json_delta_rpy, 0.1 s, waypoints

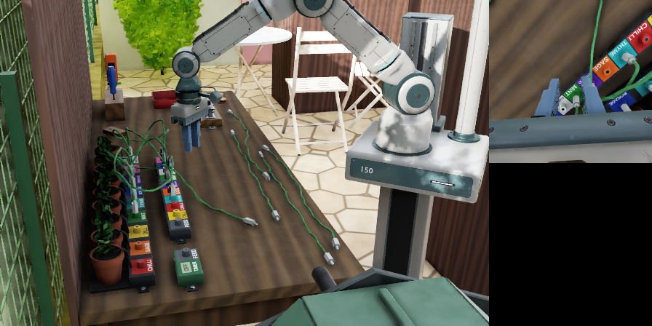R 374 -497 141, 1 3 -100, 100 -3 1, 29. Base. Camera 1598 255 699, -83 -40 -39, -44 90 0

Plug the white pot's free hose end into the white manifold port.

{"arm": {"position": {"x": 59.5, "y": 96.3, "z": -38.4}, "rotation": {"roll": 24.1, "pitch": -0.8, "yaw": -5.2}}}
